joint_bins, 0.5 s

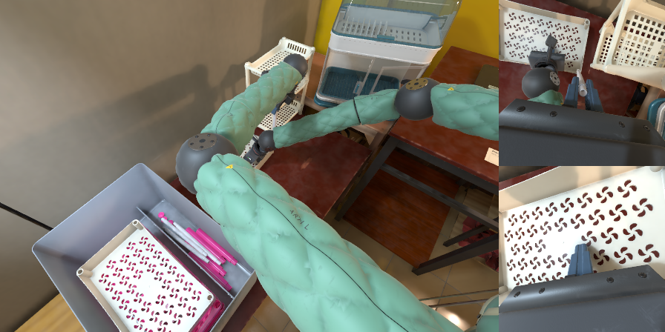R joints 68 10 -110 57 71 -27 36, 945 85 18, 40 36 -84, 48 -87 -15, 0. L joints 78 13 -94 72 -115 79 -95, 930 -63 273, 25 10 -96, 37 -93 0, 13. Torso joints 827. Base. Camera 350 377 904, 51 -27 -82, -51 -86 -3

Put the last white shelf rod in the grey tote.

128 128 128 128 128 128 128 0 146 132 138 137 146 147 124 0 128 128 128 128
